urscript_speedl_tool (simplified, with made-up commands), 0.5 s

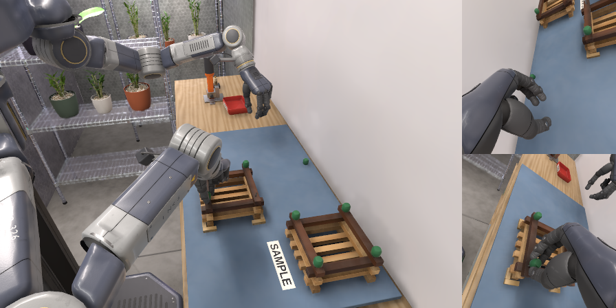R -70 470 498, 0 100 0, 8 0 100, 10, tips 15 34 125, 23 58 125, 6 59 125, -11 43 56, -22 42 51. L 65 439 848, -1 100 0, -65 0 76, 27, tips 15 -26 125, 24 -68 125, 7 -67 125, -10 -40 66, -21 -39 60. Base. Camera 586, -2 58 81, 100 3 0

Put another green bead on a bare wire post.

right: speedl(in_tool([-0.001, 0.000, 0.023, 0.00, 0.00, 0.00]), a=5)
right: rq_move(255)
right: set_thumb([0.000, 0.000, 0.000])
right: set_index([0.000, 0.000, 0.000])
right: set_middle([0.000, 0.000, 0.000])
right: set_ring([0.000, 0.000, 0.000])
right: set_little([0.000, 0.000, 0.000])
left: speedl(in_tool([0.000, 0.000, 0.000, 0.00, 0.00, 0.00]), a=5)
left: rq_move(184)
left: set_thumb([0.000, 0.000, 0.000])
left: set_index([0.000, 0.000, 0.000])
left: set_middle([0.000, 0.000, 0.000])
left: set_ring([0.000, 0.000, 0.000])
left: set_little([0.000, 0.000, 0.000])
set_base([0.000, 0.000, 0.000])
